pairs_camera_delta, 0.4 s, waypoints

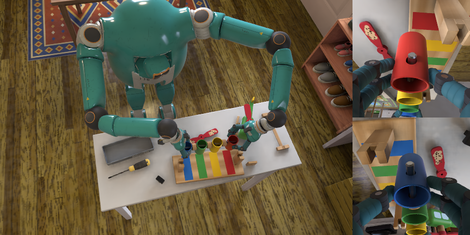R 43 127 1145, 32 37 87, -14 -89 43, 36, tips 0 -27 145, 12 26 146, -12 26 146. L 254 104 1179, -55 43 72, 15 90 -42, 38, tips 0 27 145, 12 -28 146, -12 -27 146. Base. Camera 1238, 6 -44 -90

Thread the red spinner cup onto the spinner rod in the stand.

R: position x=+0 y=+8 z=+15 rotation rx=-0.6 ry=-1.0 rz=+1.2 grip=-15 thumb thumb_x=+0 thumb_y=+35 thumb_z=-16 index index_x=+0 index_y=-25 index_z=-7 middle middle_x=+0 middle_y=-30 middle_z=-14 | L: position x=+0 y=+8 z=+15 rotation rx=-0.1 ry=+0.1 rz=-0.2 grip=-15 thumb thumb_x=+0 thumb_y=-21 thumb_z=-7 index index_x=+0 index_y=+17 index_z=-4 middle middle_x=+0 middle_y=+16 middle_z=-4 | base forward=+0 left=+0 turn_left=+0.0
